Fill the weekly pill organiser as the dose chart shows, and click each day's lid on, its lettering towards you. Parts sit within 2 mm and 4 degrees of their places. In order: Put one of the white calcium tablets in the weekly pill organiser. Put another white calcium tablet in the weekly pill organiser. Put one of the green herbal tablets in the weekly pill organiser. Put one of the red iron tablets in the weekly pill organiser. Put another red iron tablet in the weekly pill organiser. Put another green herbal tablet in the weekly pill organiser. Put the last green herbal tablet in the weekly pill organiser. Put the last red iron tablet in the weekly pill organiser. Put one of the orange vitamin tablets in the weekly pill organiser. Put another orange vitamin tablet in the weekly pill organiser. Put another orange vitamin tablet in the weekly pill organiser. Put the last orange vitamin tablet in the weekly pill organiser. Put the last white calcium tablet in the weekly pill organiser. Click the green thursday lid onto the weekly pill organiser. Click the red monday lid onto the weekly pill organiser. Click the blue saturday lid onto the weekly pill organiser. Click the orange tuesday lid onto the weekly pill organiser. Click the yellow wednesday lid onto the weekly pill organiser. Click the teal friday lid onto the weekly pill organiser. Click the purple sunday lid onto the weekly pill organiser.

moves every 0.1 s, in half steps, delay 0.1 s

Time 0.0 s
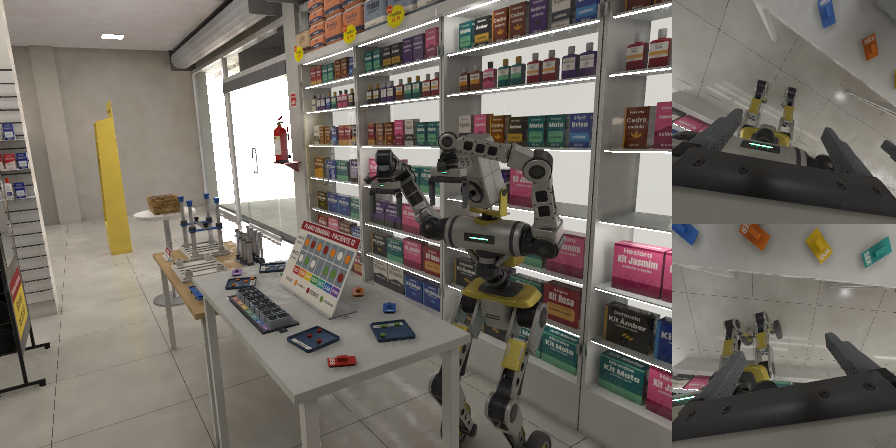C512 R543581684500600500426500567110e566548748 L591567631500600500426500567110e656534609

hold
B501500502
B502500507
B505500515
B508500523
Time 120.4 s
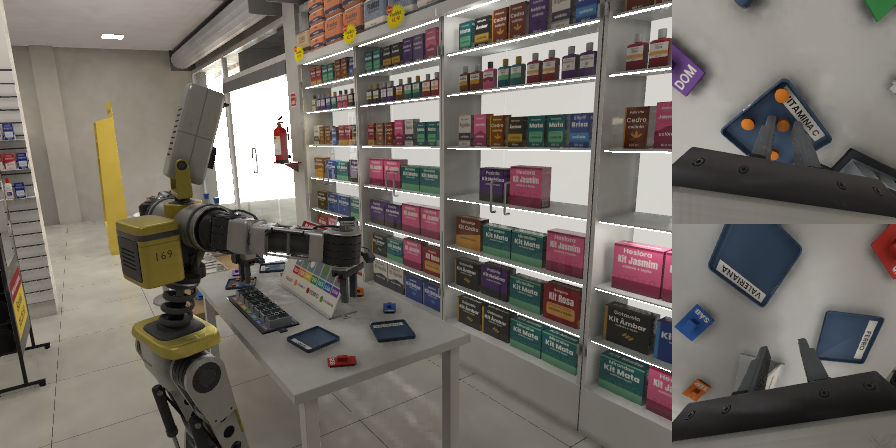C512 R502622568500600500450500414040e499563496 L401642680500600500570500429022e335559675

L500500500500500500497
L500500500500500500497
L500500500500500500497
L500500500500500500497
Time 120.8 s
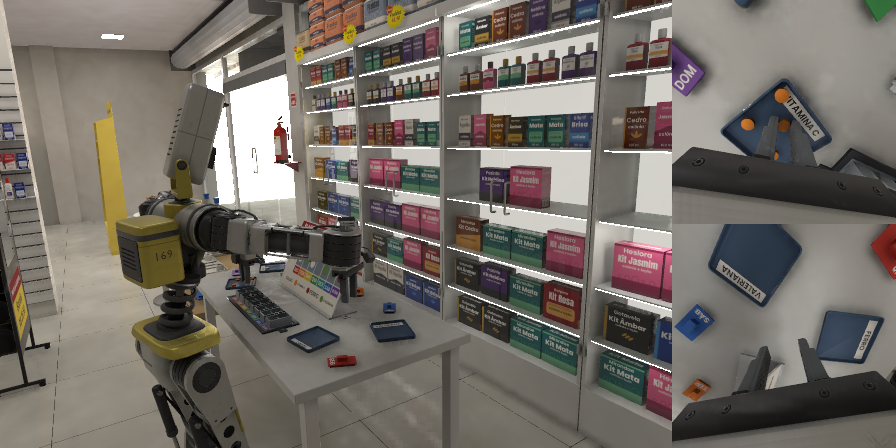C512 R502622568500600500450500414040e499563496 L401642680500600500570500429017e335559675

hold
hold
L498500501500500500497
hold
L500500500
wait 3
Re500500500 L501472497e497484499
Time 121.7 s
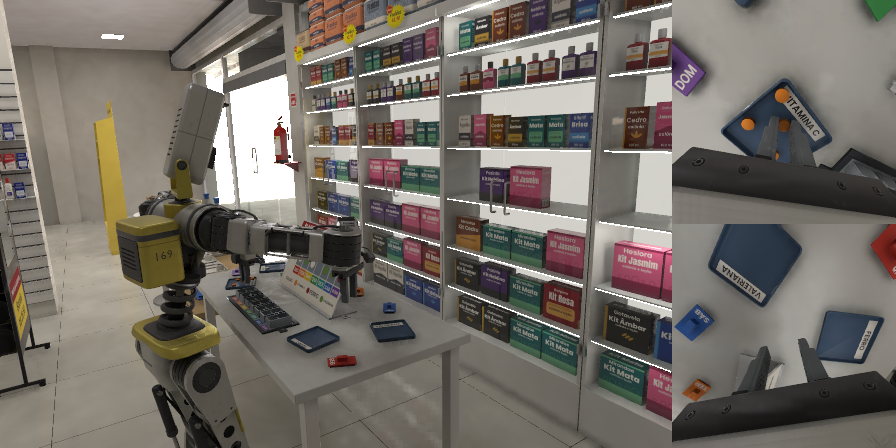C512 R502622568500600500450500414040e499563496 L401642680500600500570500429016e334559675

L504446489
L514438461500506500500
L525448429500516500500
L535468409501524502500
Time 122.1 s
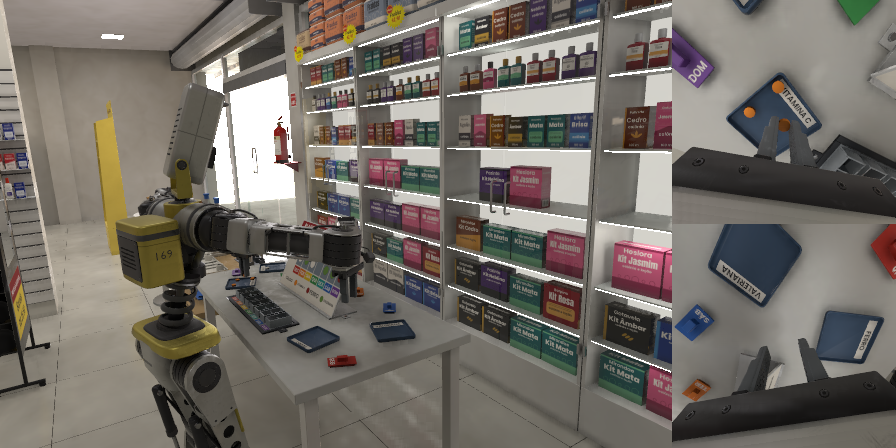C512 R502622568500600500450500414040e499563496 L402633677500600500569500428016e333555675

L537488401499526503500
L537504396498526501500e564496511
L535512401499522498500e571500507
L526522427499514498500e560506503
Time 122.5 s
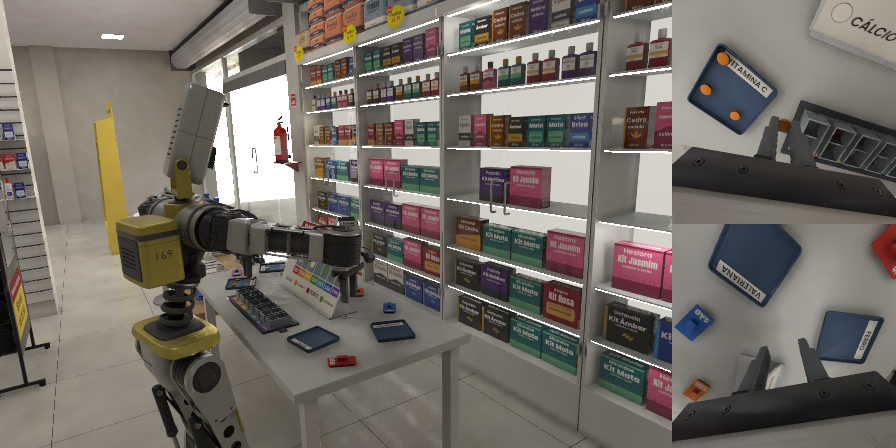C512 R502622568500600500450500414040e499563496 L409630656499600500555500416016e344553677

L516530456
L506528481
L502518495
L500508500
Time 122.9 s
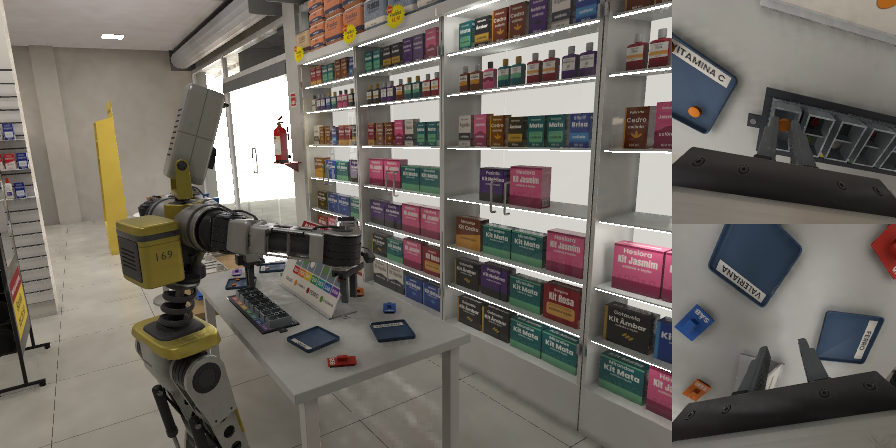C512 R502622568500600500450500414040e499563496 L413635645500600500550500413016e353555677

hold
hold
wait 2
L501502502
L503504501501500502500
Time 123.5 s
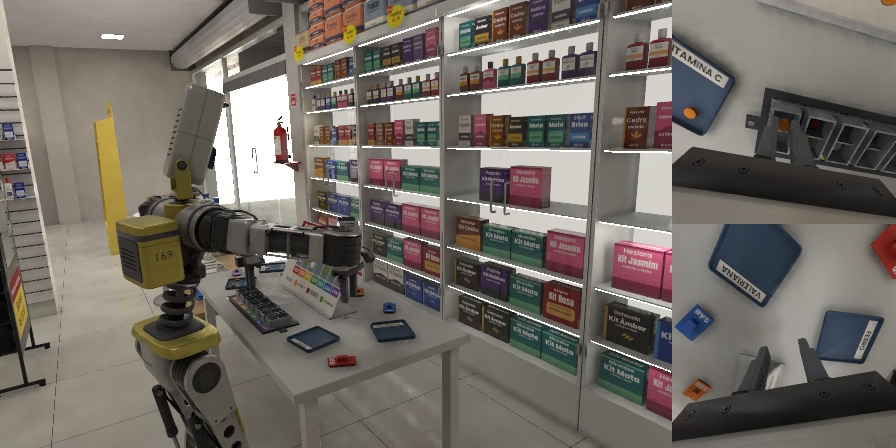C512 R502622568500600500450500414040e499563496 L413636645500600500550500413016e353556677

hold
L500502500500500500534
hold
L499500498
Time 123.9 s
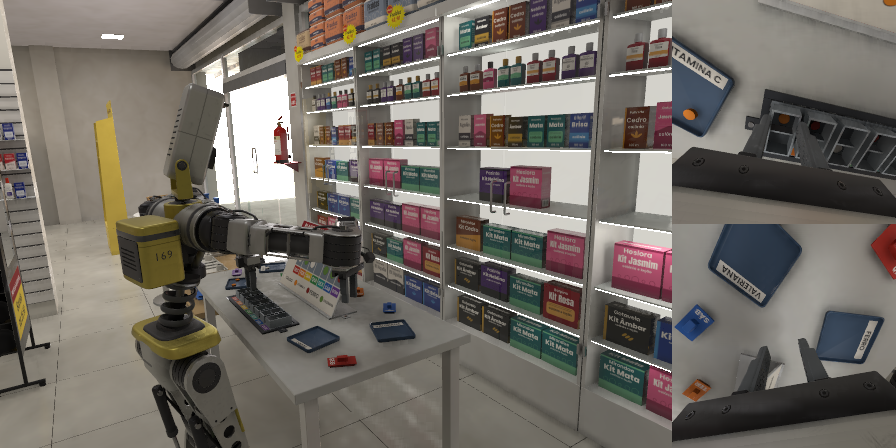C512 R502622568500600500450500414040e499563496 L413637645500600500550500413049e354556677

hold
L500496500
L500478500
L500462500
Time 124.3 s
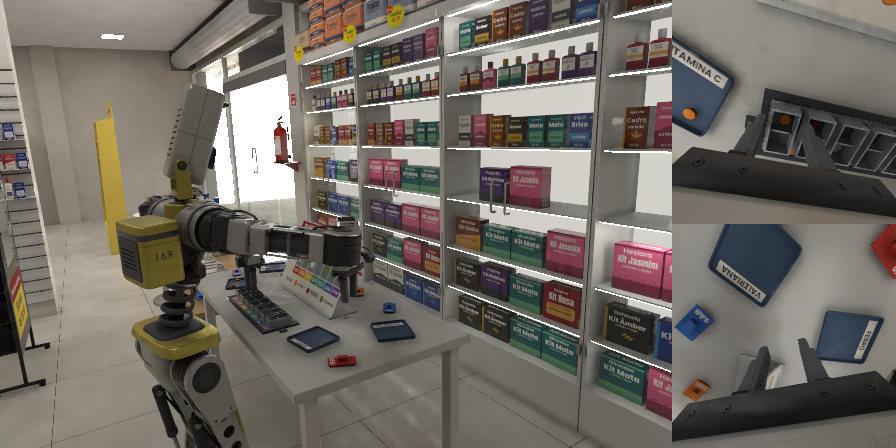C512 R502622568500600500450500414040e499563496 L413636645500600500550500413050e354556677

L500470500
hold
hold
hold
hold
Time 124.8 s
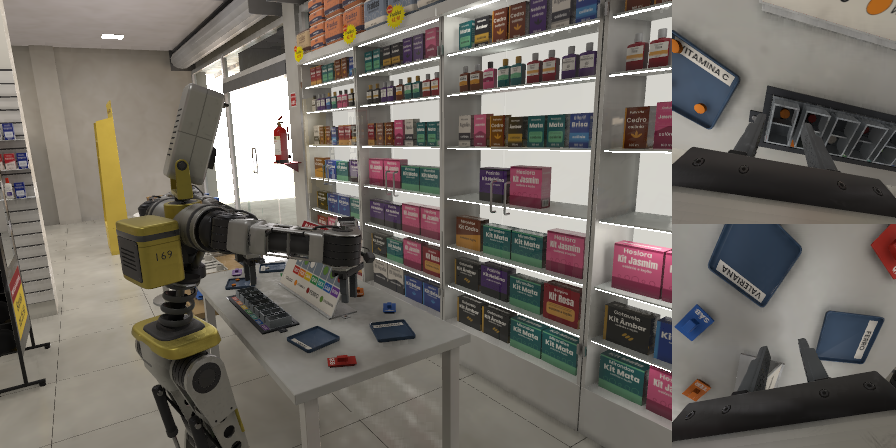C512 R502622568500600500450500414040e499563496 L413631645500600500550500413050e353554677

L500500500500500500460
L500500500500500500460
L500500500500500500462
hold
hold
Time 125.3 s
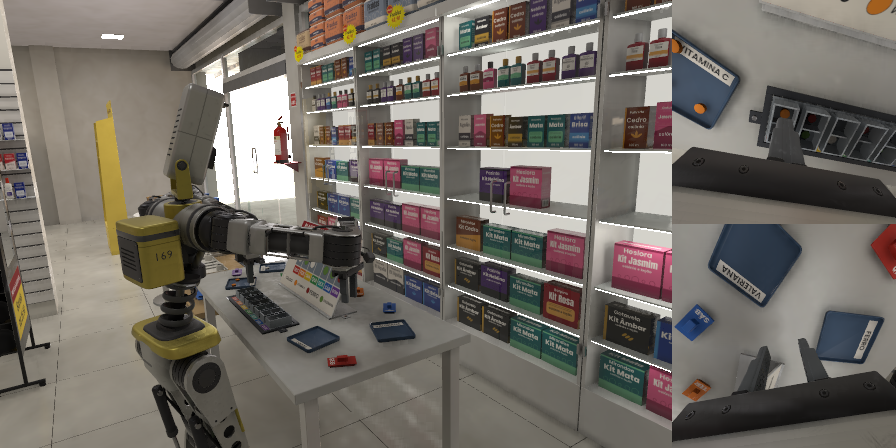C512 R502622568500600500450500414040e499563496 L413631645500600500550500413000e353554677

hold
L500510500
L499530498
L499542498
L499542498
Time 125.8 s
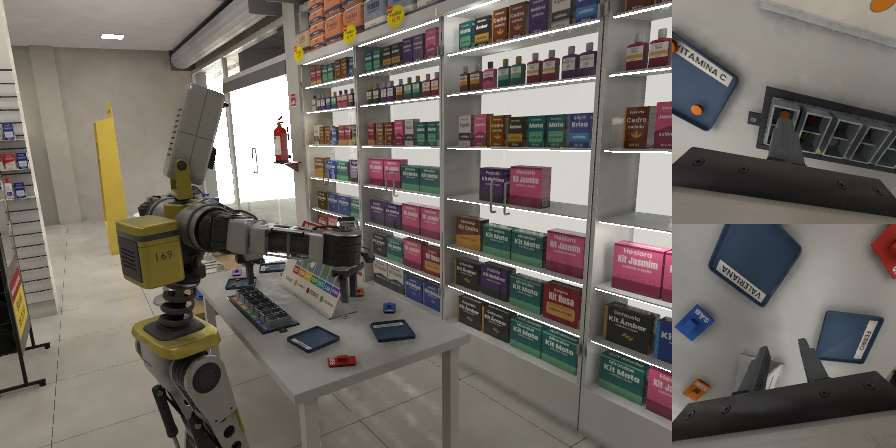C512 R502622568500600500450500414040e499563496 L413634645500600500550500413000e353555677

L500534500
L500522500
L500510500
L500504500
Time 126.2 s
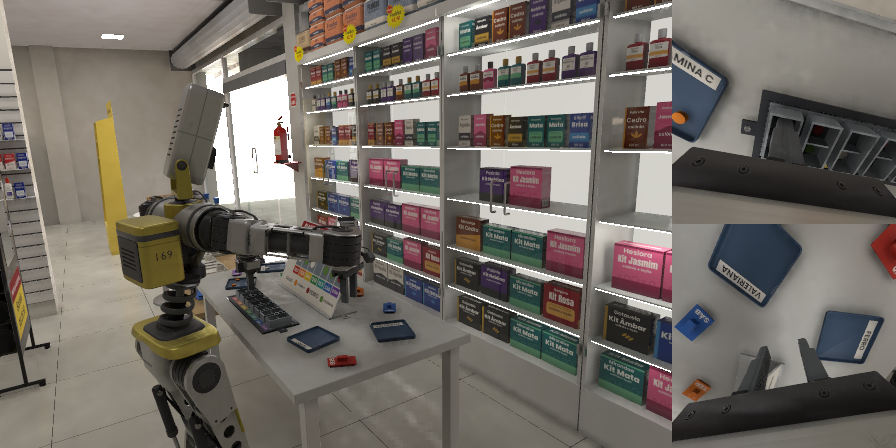C512 R502622568500600500450500414040e499563496 L413641645500600500550500413000e355559677

L501504502
L502504504
L503504505
hold
